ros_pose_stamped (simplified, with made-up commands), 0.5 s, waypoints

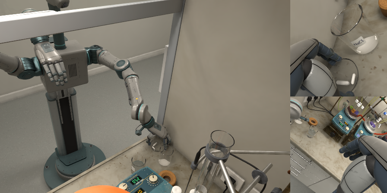R 489 -141 1287, 0 0 -100, 98 18 0, 93, tips 15 -10 122, 21 103 119, 4 105 123, -13 105 119, -28 101 98. L 749 226 924, -5 5 -100, -67 -75 0, 66, tips 15 -7 122, 24 -87 123, 6 -88 123, -8 -28 67, -16 -30 58. Camera 1311 -324 1784, -64 50 -59, 56 82 8
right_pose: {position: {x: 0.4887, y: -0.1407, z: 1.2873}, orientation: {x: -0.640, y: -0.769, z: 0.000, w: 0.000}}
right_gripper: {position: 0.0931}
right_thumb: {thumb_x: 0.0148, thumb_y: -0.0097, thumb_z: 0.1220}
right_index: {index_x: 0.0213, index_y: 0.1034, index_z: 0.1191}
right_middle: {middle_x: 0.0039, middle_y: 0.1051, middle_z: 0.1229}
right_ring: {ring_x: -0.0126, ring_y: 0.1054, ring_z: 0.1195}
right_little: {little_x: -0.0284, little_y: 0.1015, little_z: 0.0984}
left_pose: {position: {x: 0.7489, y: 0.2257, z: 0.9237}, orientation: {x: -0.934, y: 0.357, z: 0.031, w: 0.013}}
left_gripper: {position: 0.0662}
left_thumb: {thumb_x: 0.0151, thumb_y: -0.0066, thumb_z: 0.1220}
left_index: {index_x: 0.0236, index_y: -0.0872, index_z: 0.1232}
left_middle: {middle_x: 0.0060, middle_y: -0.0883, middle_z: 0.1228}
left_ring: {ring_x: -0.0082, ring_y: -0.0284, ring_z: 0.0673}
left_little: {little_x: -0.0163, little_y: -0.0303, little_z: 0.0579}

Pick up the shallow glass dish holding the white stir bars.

right_pose: {position: {x: 0.4884, y: -0.1408, z: 1.2873}, orientation: {x: -0.640, y: -0.769, z: 0.000, w: 0.000}}
left_pose: {position: {x: 0.7310, y: 0.2061, z: 0.9790}, orientation: {x: -0.888, y: 0.454, z: 0.056, w: 0.049}}
left_gripper: {position: 0.0514}
left_thumb: {thumb_x: 0.0151, thumb_y: -0.0187, thumb_z: 0.1210}
left_index: {index_x: 0.0233, index_y: -0.0823, index_z: 0.1234}
left_middle: {middle_x: 0.0061, middle_y: -0.0802, middle_z: 0.1219}
left_ring: {ring_x: -0.0082, ring_y: -0.0285, ring_z: 0.0645}
left_little: {little_x: -0.0161, little_y: -0.0310, little_z: 0.0572}
